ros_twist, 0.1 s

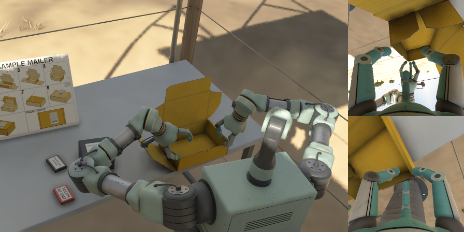R 511 -200 93, 26 6 -96, -73 -64 -23, 33, tips 0 -25 146, 21 12 146, -21 12 147. L 490 16 121, 12 -66 -74, 93 34 -14, 73, tips 0 45 147, 38 -22 147, -38 -22 147. Base. Camera -678 631 1291, 71 -35 -62, -35 -93 12

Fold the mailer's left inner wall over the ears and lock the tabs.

right_twist: {linear: {x: 0.075, y: 0.058, z: 0.012}, angular: {x: 0.17, y: 0.36, z: -1.39}}
right_gripper: {position: 0.033}
right_thumb: {thumb_x: 0.000, thumb_y: 0.000, thumb_z: 0.000}
right_index: {index_x: 0.000, index_y: 0.000, index_z: 0.000}
right_middle: {middle_x: 0.000, middle_y: 0.000, middle_z: 0.000}
left_twist: {linear: {x: 0.002, y: -0.006, z: -0.001}, angular: {x: 0.00, y: 0.00, z: 0.00}}
left_gripper: {position: 0.078}
left_thumb: {thumb_x: 0.000, thumb_y: 0.000, thumb_z: 0.000}
left_index: {index_x: 0.000, index_y: 0.000, index_z: 0.000}
left_middle: {middle_x: 0.000, middle_y: 0.000, middle_z: 0.000}
cmd_vel: {linear: {x: 0.000, y: 0.000}, angular: {z: 0.00}}
